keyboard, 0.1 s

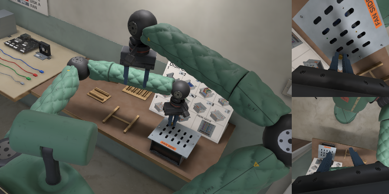R 35 552 785, 0 100 0, -100 0 10, 54. L 253 938 1014, 0 100 0, -98 0 -19, 13. Base. Camera 1034, 8 61 79, 99 -13 0

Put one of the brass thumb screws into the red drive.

L> x12
